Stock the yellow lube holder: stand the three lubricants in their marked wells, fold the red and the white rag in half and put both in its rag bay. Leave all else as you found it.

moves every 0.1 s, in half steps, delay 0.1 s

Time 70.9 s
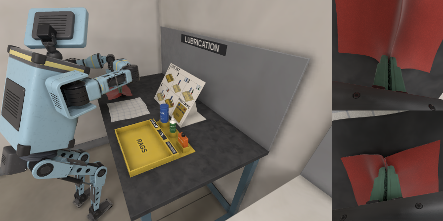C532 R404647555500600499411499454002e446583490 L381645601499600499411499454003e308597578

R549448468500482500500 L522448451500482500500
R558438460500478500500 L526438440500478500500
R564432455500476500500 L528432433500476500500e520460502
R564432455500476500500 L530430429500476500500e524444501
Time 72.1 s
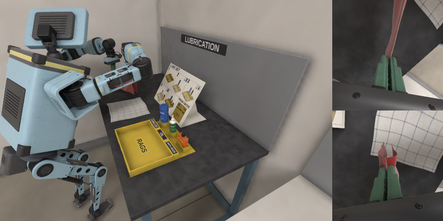C532 R437610532500600500440500420002e468566462 L396608563500600501440501420003e322569574

R500502500
hold
hold
hold
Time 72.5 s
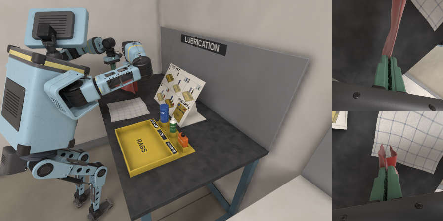C532 R438610532500600500440500420002e468566462 L396608563500600500440500420003e322569574

hold
hold
hold
hold
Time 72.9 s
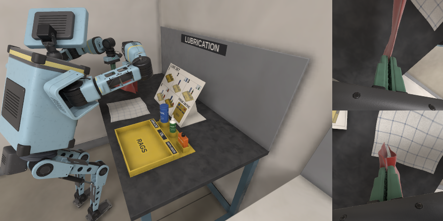C532 R438610532500600500440500420002e468566462 L396608563500600500440500420003e322569574

B499498496
B495494488
B491488477
B487482466
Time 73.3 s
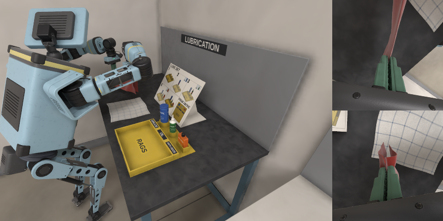C532 R440610528500600500438500422002e469566454 L400608560500600500438500422003e327569571

B484477456
B480474448
B477471442
B475468437
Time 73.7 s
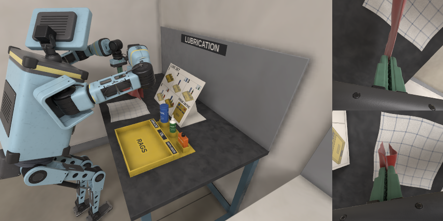C532 R454610500500600500427500431002e473566420 L419608537500600500427500431003e350569558

B474467434
B473466432
B473467432
B474468434
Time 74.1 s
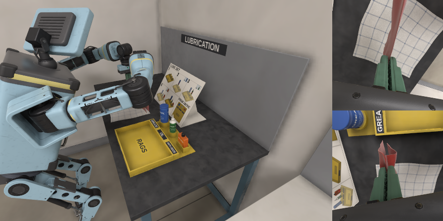C532 R467610456500600500415500447002e469566374 L440608500500600500415500447003e377569534

B476470439
B480473446
B483477453
B486481461
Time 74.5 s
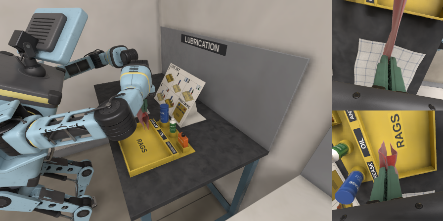C532 R471610416500600500407500464002e459566337 L452608464500600501407500464003e396569510

B489486472
B493490482
hold
hold
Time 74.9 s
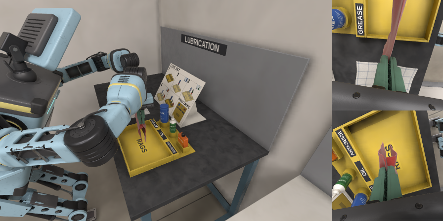C532 R470609399500600500404500471002e454566325 L455607448500600501404500471003e401569501

hold
hold
hold
hold
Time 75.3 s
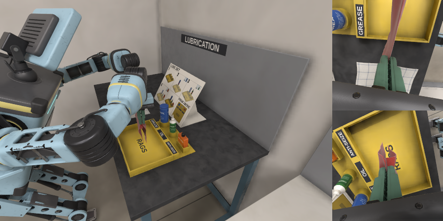C532 R470610400500600500404500471002e454566325 L455608449500600500404500471003e401569502

hold
hold
hold
hold
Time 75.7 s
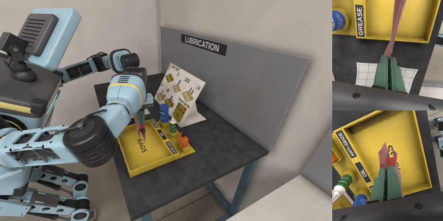C532 R470610400500600500404500471002e454566325 L455608449500600500404500471003e401569501

hold
hold
L500500500
hold
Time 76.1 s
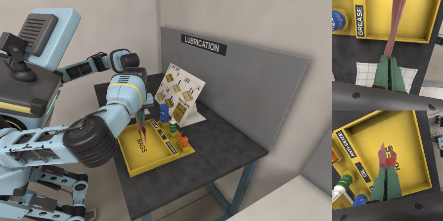C532 R470610399500600500404500471002e454566325 L455608449500600500404500471003e401569501

hold
R504500499 L502500499
R522504498500496500500 L513504494500496500500
R543508493500490500500 L527508488500490500500
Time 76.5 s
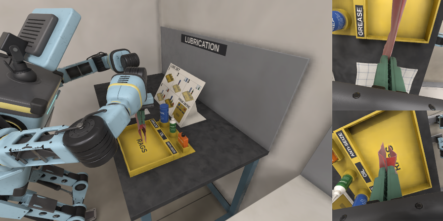C532 R471610399500600500405500470002e454567325 L455608448500600500405500470003e402569500

R567512487500484500500 L542514478500484500500
R580516484499482498500 L550514472500482500500
R569514487499486498500 L542512476500484500500
R549508493499490498500 L530510486500490500500
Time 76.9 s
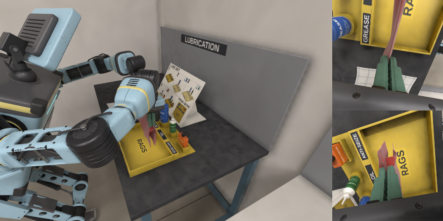C532 R486613397499600500409499459002e455569328 L464610443499600500409499459003e407570491

R523502499499494498500 L515506496500494500500
hold
R502500499
hold
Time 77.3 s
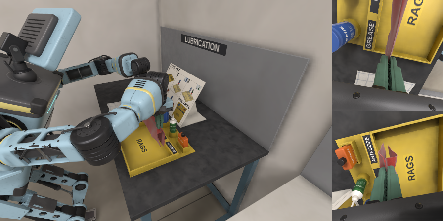C532 R490613396500600499410500456002e455569329 L467611442499600500410499456003e408571489

hold
hold
hold
hold
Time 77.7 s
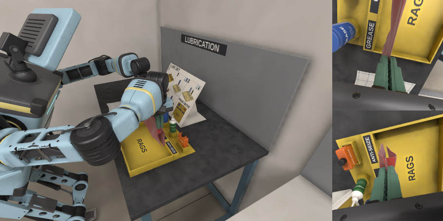C532 R490613396500600499410500456002e455569329 L467611442500600500410499456003e408571489

hold
hold
hold
hold
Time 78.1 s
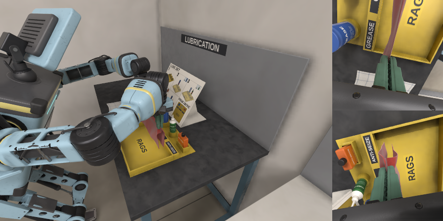C532 R490613396500600499410500456002e455569329 L467611442500600500410499456003e408571489

hold
hold
hold
hold
